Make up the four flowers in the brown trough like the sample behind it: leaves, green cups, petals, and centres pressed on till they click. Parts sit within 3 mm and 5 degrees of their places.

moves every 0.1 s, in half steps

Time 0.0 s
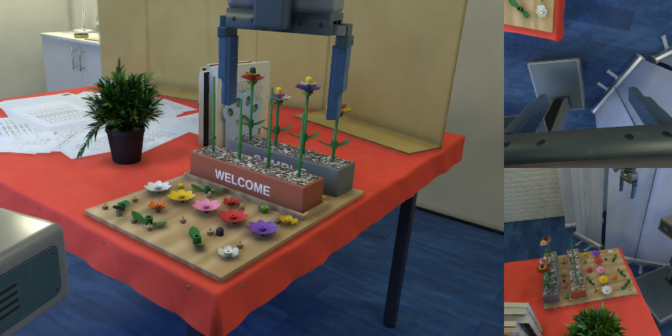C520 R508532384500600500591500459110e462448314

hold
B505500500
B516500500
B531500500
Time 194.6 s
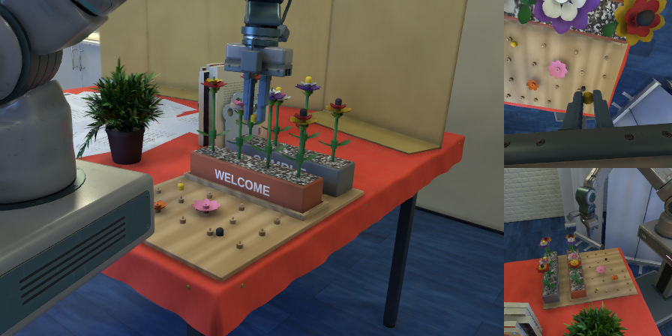C520 R504556475496600492591500458014e507462399

R530432594500534500500
R530440596500530500500
R528452593500526498500
R523482572500518498500
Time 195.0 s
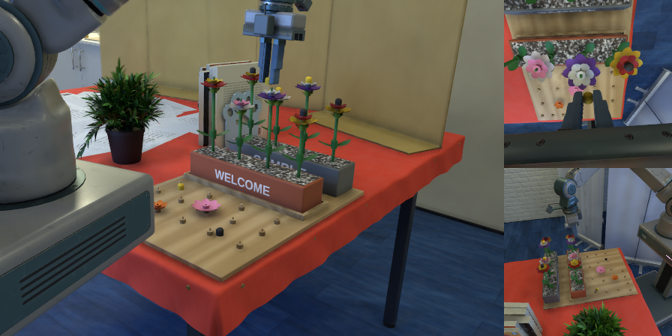C520 R511544495494600492579500439014e505463414

R515508545500510500500
R507512519502506500500
hold
R500500500
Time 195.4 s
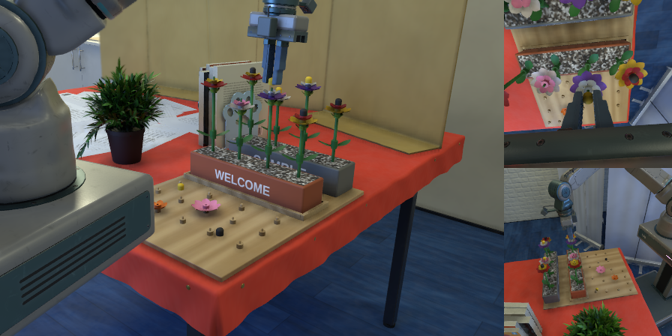C520 R512546499494600493577500436014e505466419

hold
R500502500
R498502500
R500506500
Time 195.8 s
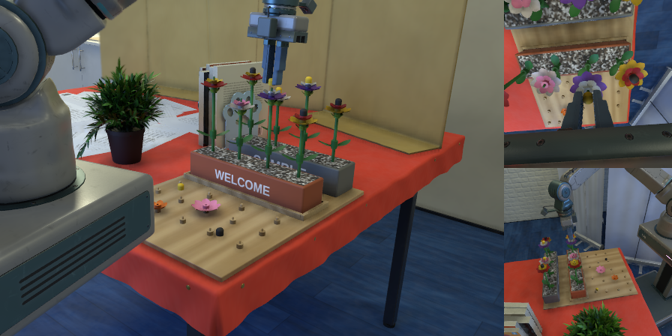C520 R512547499494600493577500436014e505467419

R500512500
R500516500
R500512500
hold
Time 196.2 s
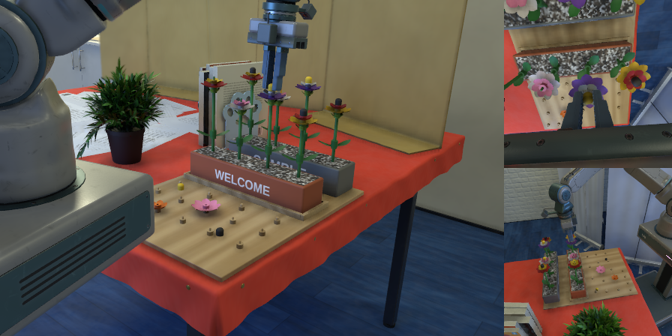C520 R512549499494600493577500436014e506468420

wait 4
R500502500
hold
hold
R500502500500500500510
R500502500500500500506
hold
hold
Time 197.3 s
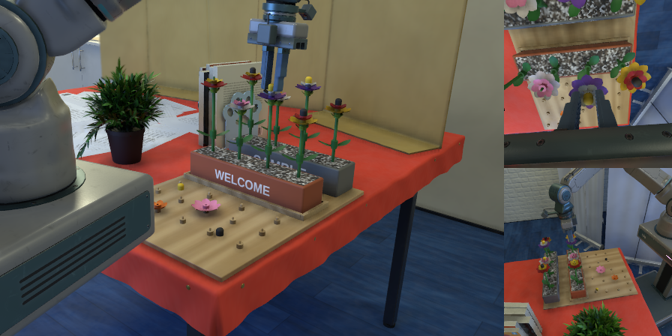C520 R512550499494600493577500436020e506468420

R500492500503500496500
R500478500509500491500
R500476500512500490500
R500486498
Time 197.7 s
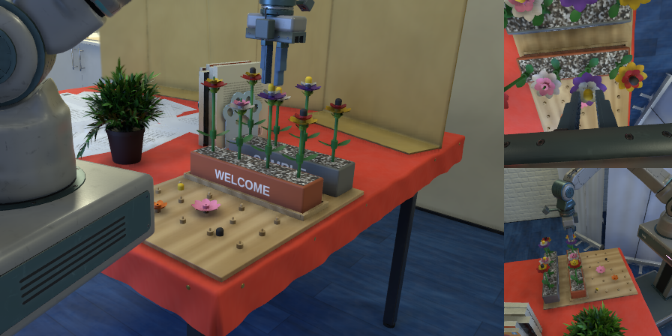C520 R512547499498600497577500436020e504464417

R500496500
hold
R500498500502500500481
hold
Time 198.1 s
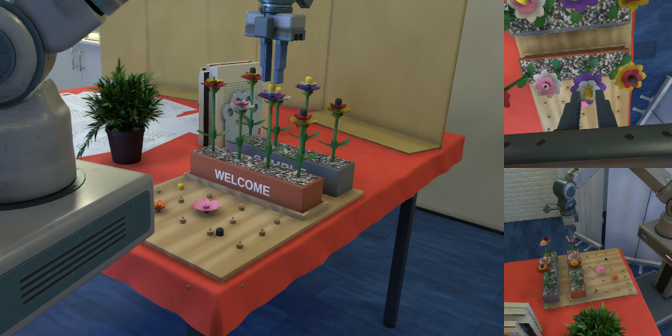C520 R512546499499600499577500436014e504463416

hold
hold
R500502500
R500506500
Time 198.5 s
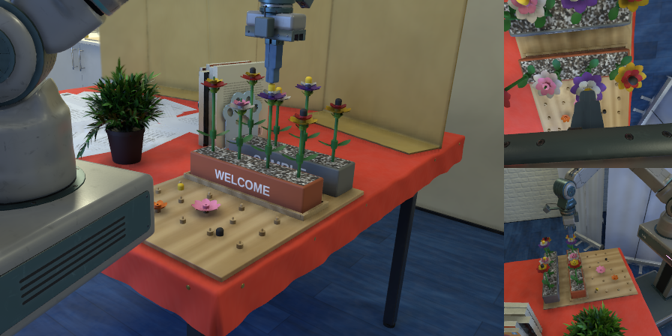C520 R512546499499600500577500436000e504463416

R500510500
hold
hold
R500506500
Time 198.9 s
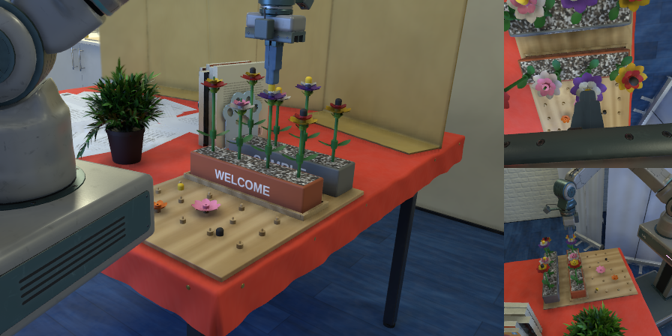C520 R512546500499600500577500436000e504464416

R500514500
R500522500
R500528500
R500532500
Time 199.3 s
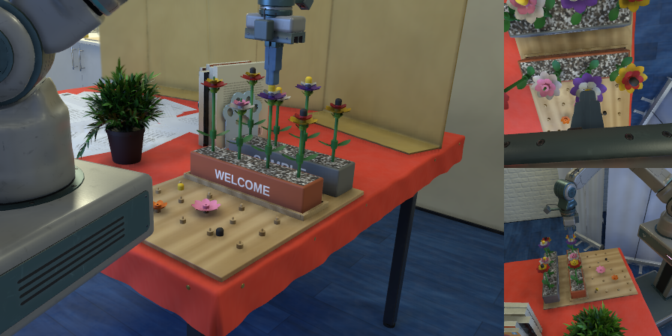C520 R512547500500600500577500436000e505464416

hold
hold
R494500499498498502500
R484472500498496502524
R459476504500492500500
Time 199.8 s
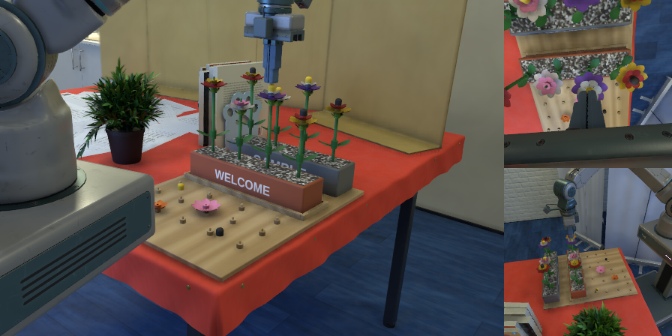C520 R511545500499600499578500437016e503463416

R432502506505488497500
R417536512505484497500
R411554511505480497500
R409564510507478497500
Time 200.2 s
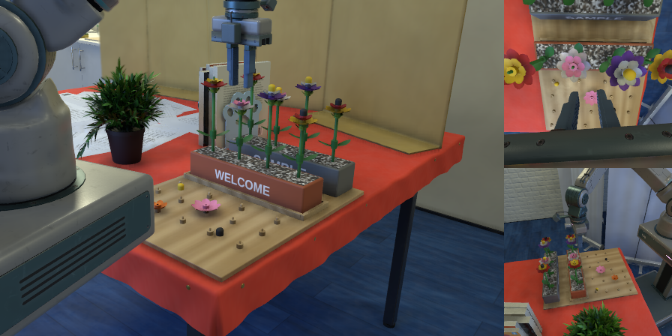C520 R494550502502600503585500447024e501461419

R411570511509476497500
R418578510509474497500
R426584509509474497500
R436590508509476497500
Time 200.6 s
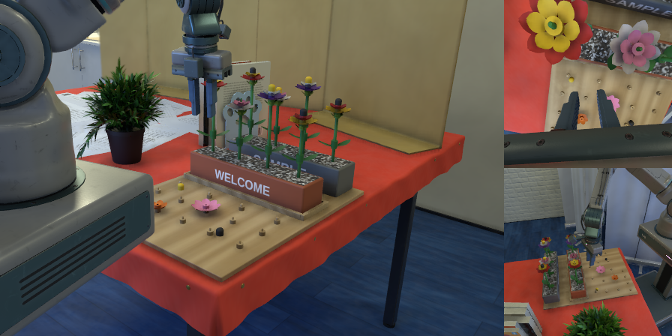C520 R476567504504600509593500464024e500464428

R446596508507476497500
R459602506506478499500
R469604503506482499500e518570543
R484586502506486499500e526576528
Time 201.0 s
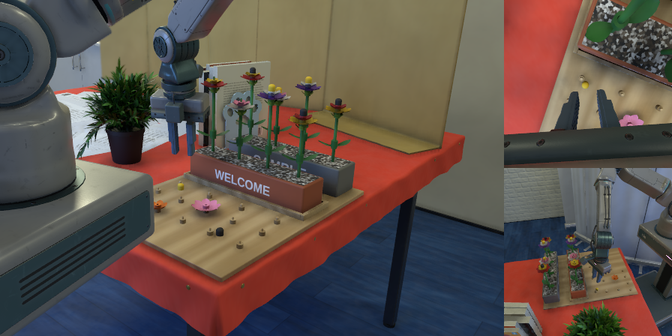C520 R467589506503599515598500479024e501476439

R494562501504490499500e522558515
R498532500e509528507
R498510500e502508502
Re500498500
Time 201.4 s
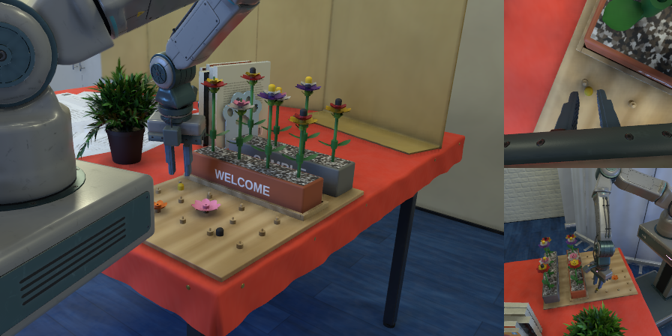C520 R466598506503599517599500484024e504484442

hold
hold
hold
R500520500
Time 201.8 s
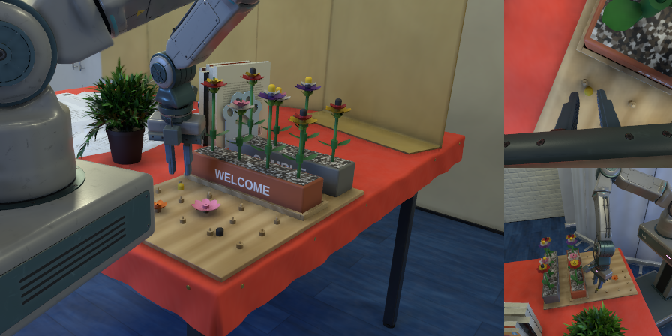C520 R466598506503599517599500483024e504484442

R502540500
R502542502500502500500
R500532500
R500518500
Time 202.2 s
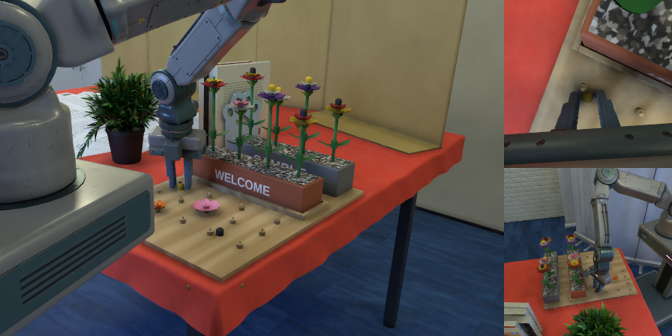C520 R466606506503599516598500482024e505490444

R500506500
hold
R498500500500500500487
R500500500
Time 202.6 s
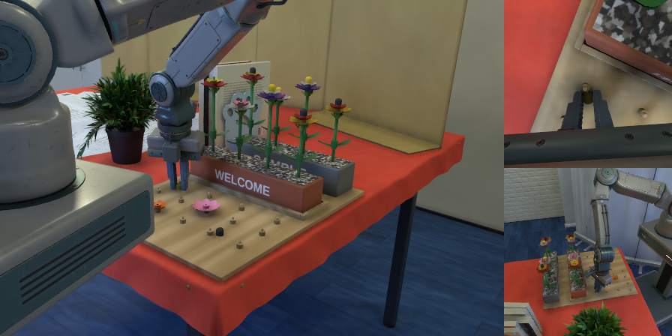C520 R465606506503599517599500483013e505491445

hold
hold
R504498503500500500497
hold
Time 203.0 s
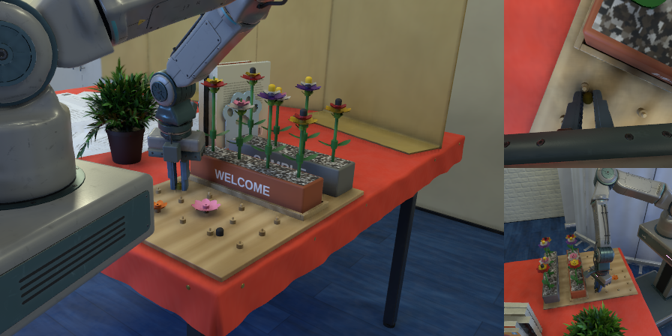C520 R465606506502599516599500483014e505491445

hold
R504474503502504498500
R506446503502506498500
R506414501500512500500e488434474
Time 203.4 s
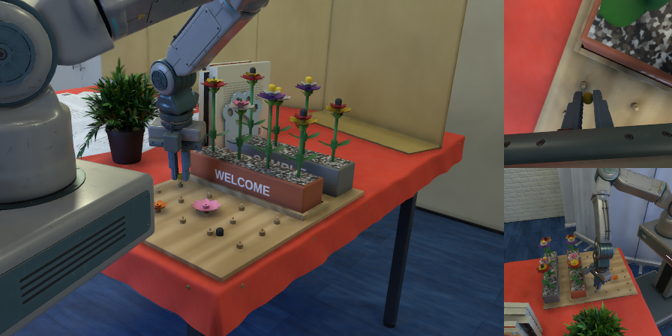C520 R466599506503599517598500480014e505487443

R506396499500518500500
R508386501500522500500
R512386502500526500500
R519388505500528500500
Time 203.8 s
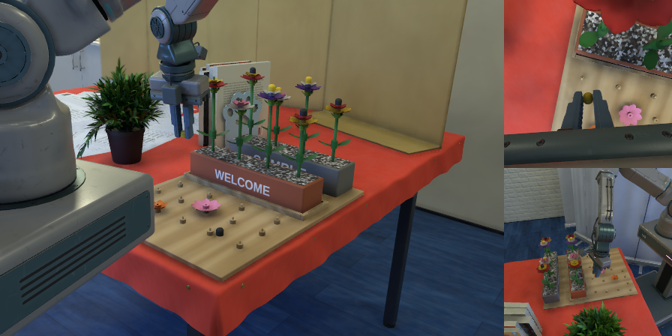C520 R469574506506599516593500463014e501470434

R529392507498528502500
R547404509498526502500
R567424512500526500500
R586458517500524500500
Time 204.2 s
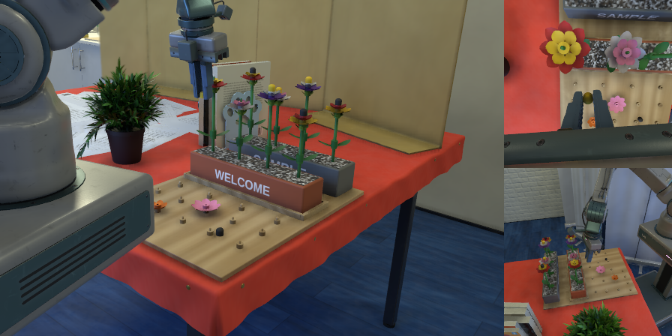C520 R478556508508599514585500447014e499461425

R598488521500520500500
R588504520500516500500
R565506514500512500500
R533502507
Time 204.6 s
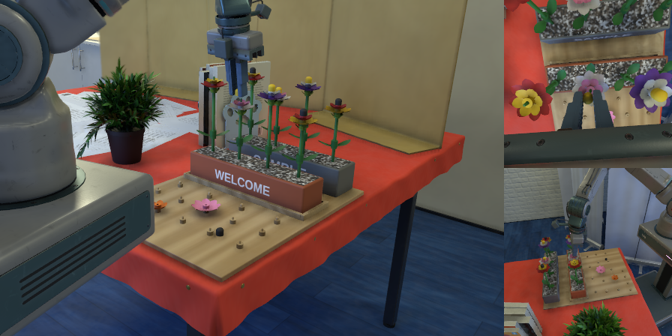C520 R497555512509599512577501436014e502465424

hold
hold
hold
R500504500
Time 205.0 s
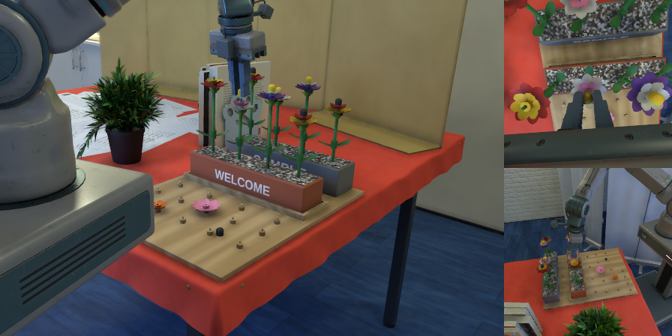C520 R497555512510599512577500436014e503465424

R500508500
R500512500
R498516500
R498512500
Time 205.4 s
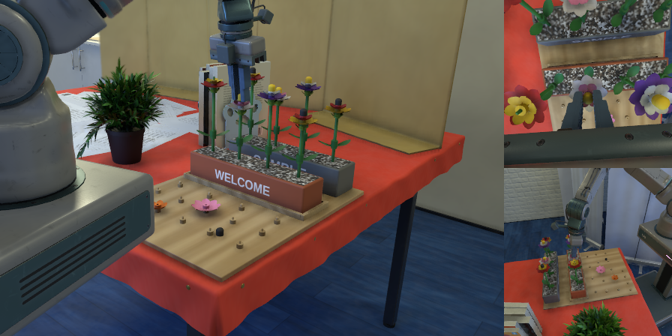C520 R497558512510599512577500436014e503466425

hold
hold
R498500500500500500506
hold
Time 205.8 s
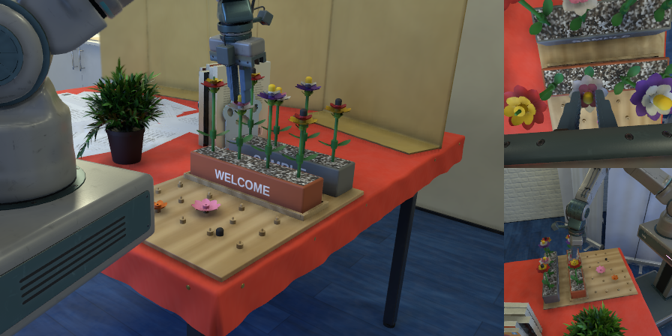C520 R497558512510599512577500436020e503466425

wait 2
R502498500
R502492500491500507500
R502484500482500513500
R502484502482500513500
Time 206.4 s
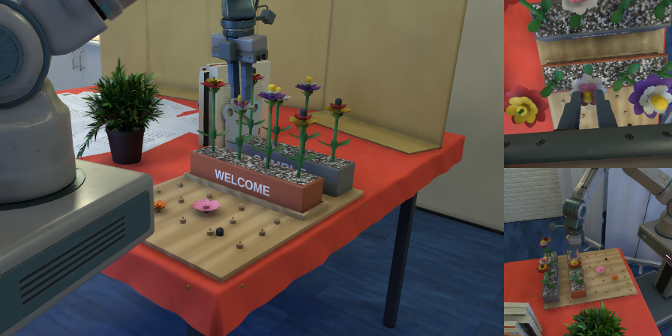C520 R497556512505600506577500436020e504468427

R500486500486500510500
R498490500493500507500
R500496500
hold
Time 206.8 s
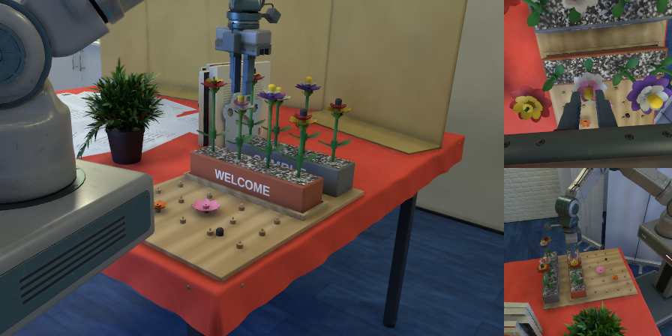C520 R497554512499600500577500436020e504470429

hold
R500498500498500500480
hold
R500500500
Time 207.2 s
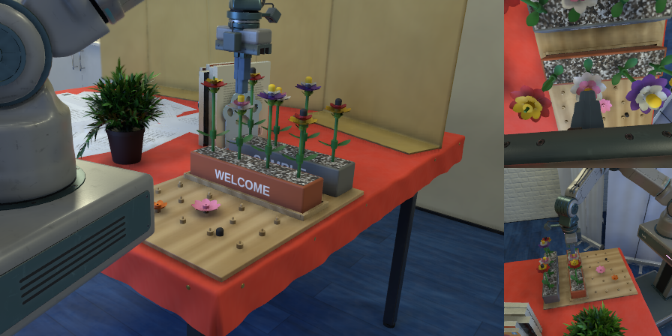C520 R497554512499600499577500436000e504471429

hold
R500504500
R500508500
R500508500
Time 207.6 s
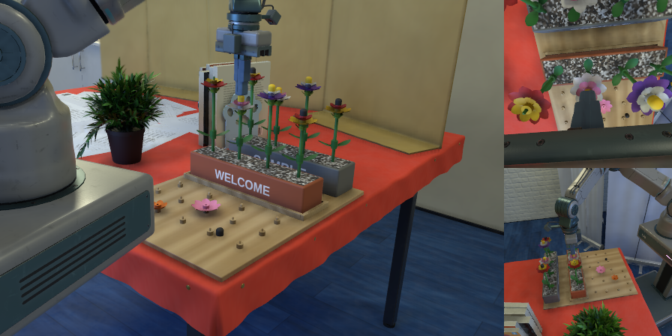C520 R497555512499600499577500436000e504471429

hold
hold
R500514500
R500522500
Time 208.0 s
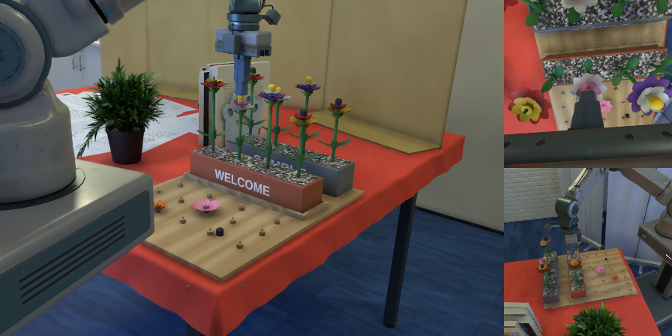C520 R497555512500600499577500436000e504471429

R500528498500500500500
R500534500
hold
hold
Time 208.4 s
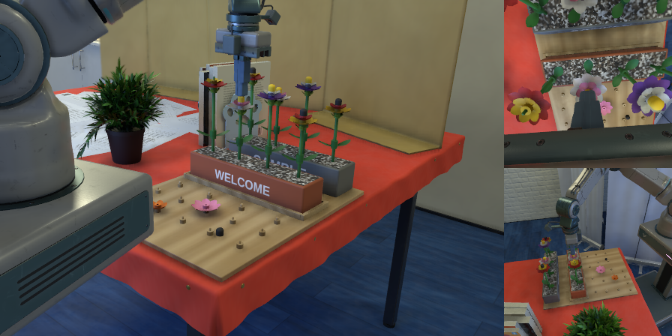C520 R497555512500600500577500436000e504471429

R500500490498502502500
R497478477500506500524
R494488448502514498500
R488518421505524497500
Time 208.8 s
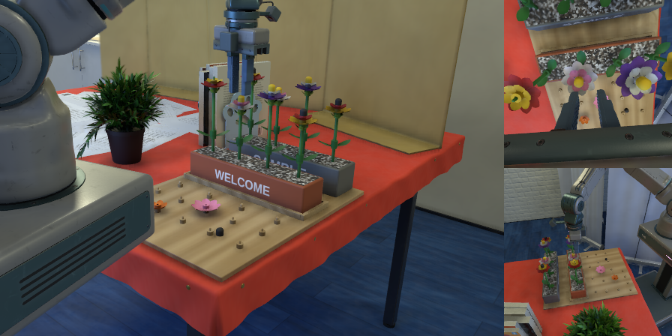C520 R496554504501600501572500431024e504467424

R488554407505532495500
R488570405505536495500
R488576403505540495500
R490578403505544493500
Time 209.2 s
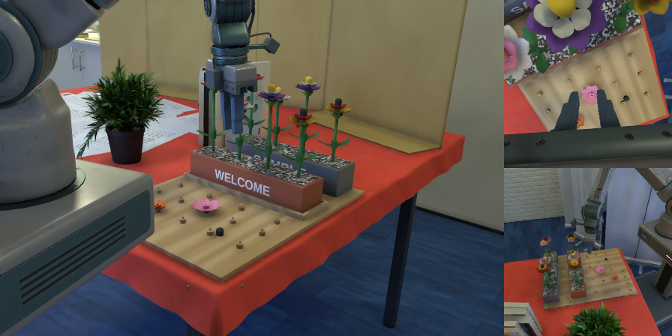C520 R493570483507600504550500413024e502459413

R490580405503544492500
R488582407503542492500e496496501
R488584407501540492500e525528494
R490582409501536492500e554564478
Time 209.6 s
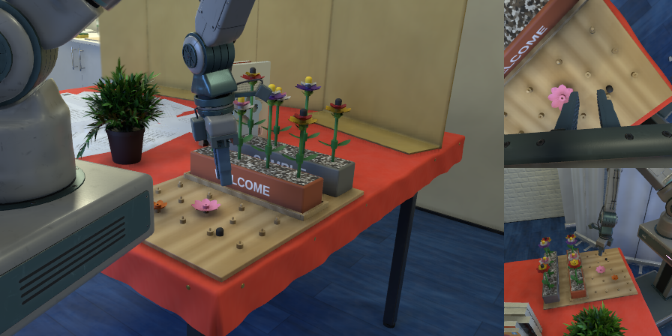C520 R491585466513599503524499403024e502459411

R492572430501528494500e556570478
R495556453501518496500e545566483
R497532477e528542490
hold
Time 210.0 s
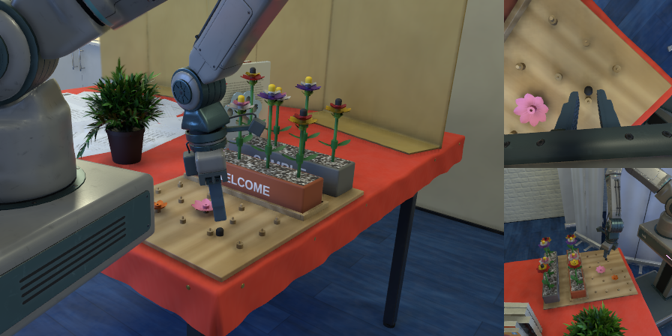C520 R490597455517599501510500401024e512472407

R500500500500502500500
hold
R500500500500500500500
R500504500
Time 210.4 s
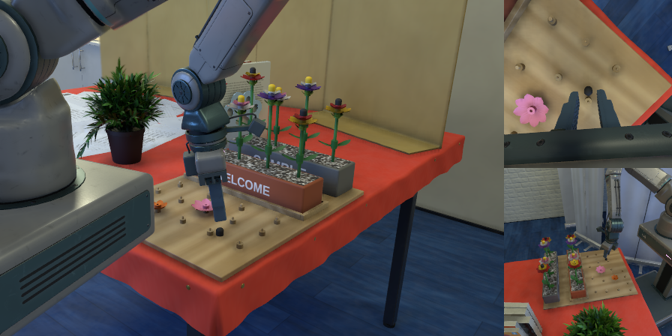C520 R490598454517599501509500400024e512473407

R500520500e517534495
R500536500500498500500e530562488
R502540500
R502532500
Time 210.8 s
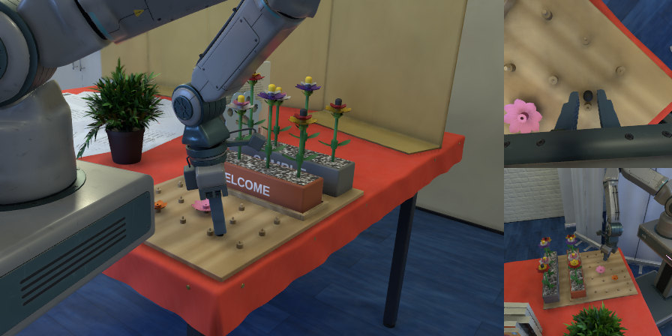C520 R490605455516599502510500401024e517482406

R500518500
hold
hold
R500500500500500498487
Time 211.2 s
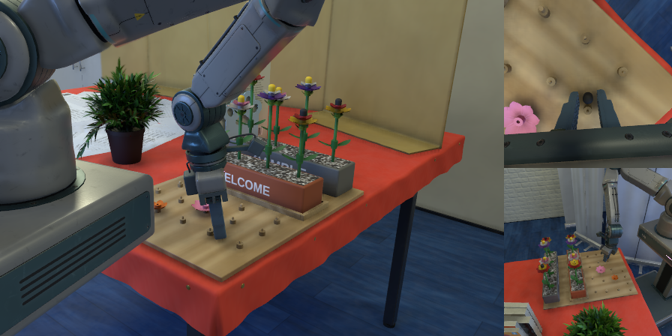C520 R490606454517599502510500401024e518485406

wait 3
R500500500500500500497
hold
hold
R500474502500498500500
R499446508500494500500
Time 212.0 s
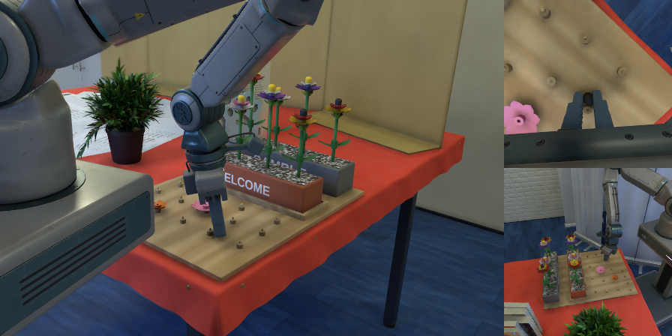C520 R490606454517598502510500401013e517483406

R496422524500488500500e464422495
R496408542500482502500e454412499
R493406562500476502500
R491412573500474500500
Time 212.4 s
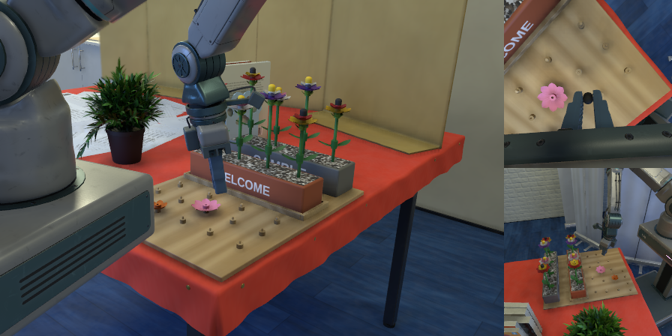C520 R489585463516599504524500403013e508466405

R490420581500472500500
R491424586500470500500
R491426588500468500500
R490430592500468500500
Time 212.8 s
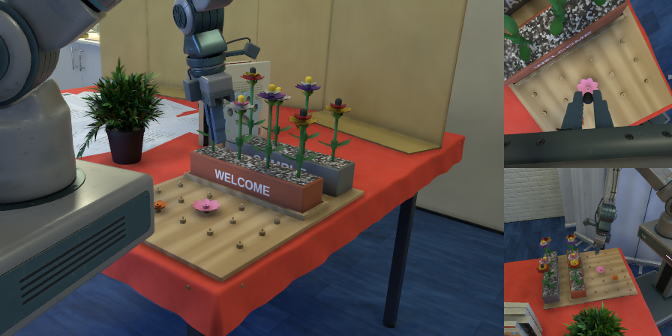C520 R487570479516599507542500409013e503460410

R489434596500468500500
R489436596500470500500
R489438596500470500500
R489440597502472500500
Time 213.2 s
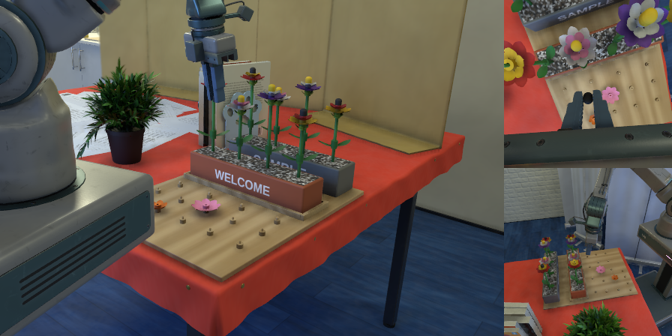C520 R485554502513599510564499423013e502462419

R487446599502474500500
R489456596500478498500
R491482575500484498500
R495506548500490498500
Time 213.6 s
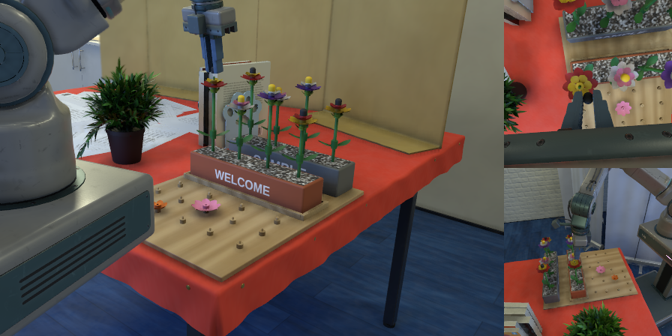C520 R483545520511599512575500434013e499467433

R499510522
R499504506502500500500
hold
hold
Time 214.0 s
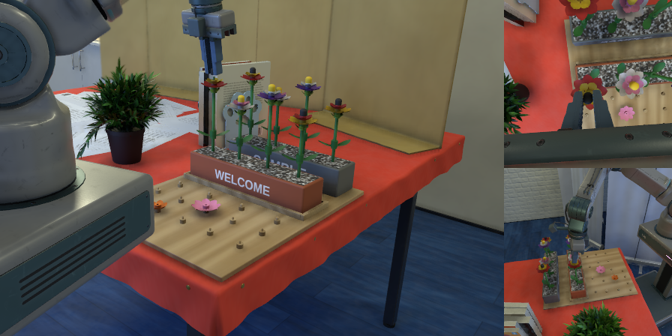C520 R482547524511599512577500436013e499468435

hold
hold
R500500500
R502504500
R502512500
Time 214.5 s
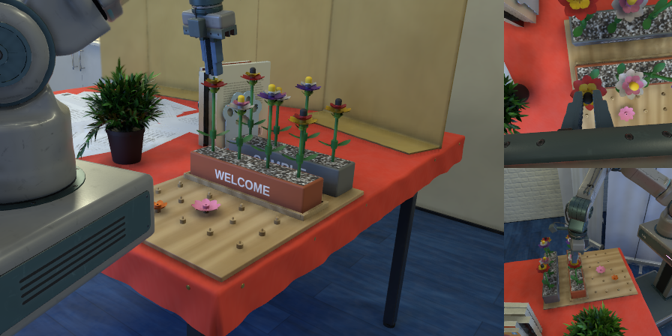C520 R483547524511599513577500436013e499469435

R500518500
hold
R500504500
hold
hold
